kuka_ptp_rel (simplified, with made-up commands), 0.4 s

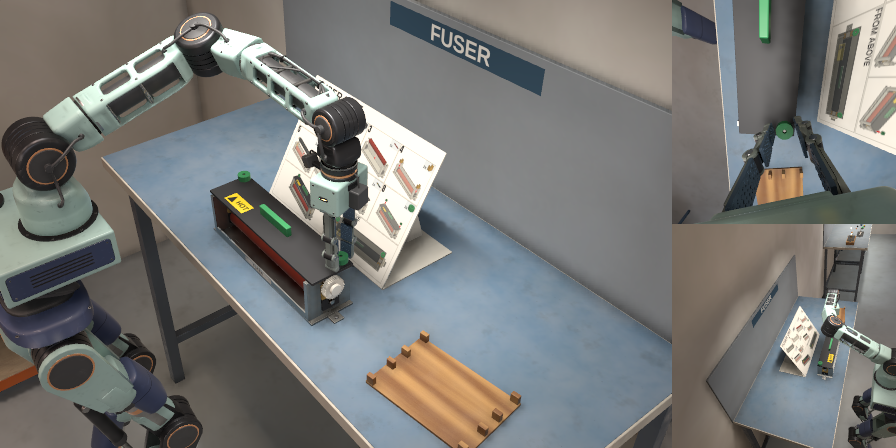R joints 2 68 -81 87 67 84 165, 419 -388 128, -1 1 -100, 95 32 0, 36. Torso joints 389. Base. Camera -201 -1255 1013, 46 65 -61, 81 -59 -2

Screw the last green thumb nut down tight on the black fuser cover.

PTP_REL {A1 1.07, A2 -4.08, A3 4.89, A4 0.02, A5 -4.83, A6 -4.43, A7 -42.26}
